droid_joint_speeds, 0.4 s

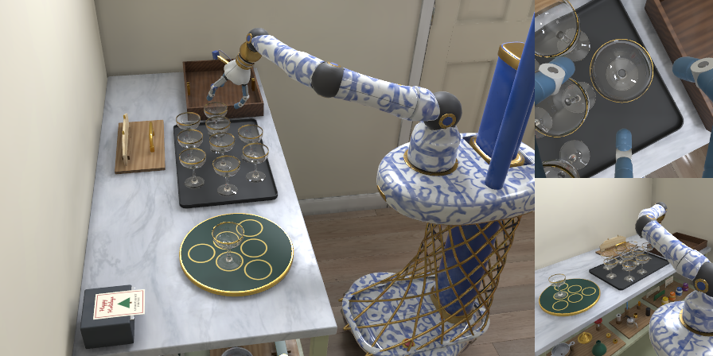R joints 9 72 -80 67 90 65 75, 596 -462 162, 41 -29 -87, -85 -47 -24, 97, tips 0 -57 147, 49 28 146, -49 28 146. Torso joints 586. Camera 923 1262 1135, -22 -77 -60, -96 26 1

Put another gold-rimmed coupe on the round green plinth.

[0.04, 0.17, 0.04, -0.07, 0.14, -0.09, 0.00, 0.32, 0.000, 0.000, 0.000, 0.000, 0.000, 0.000, 0.000, 0.000, 0.000, -0.001]
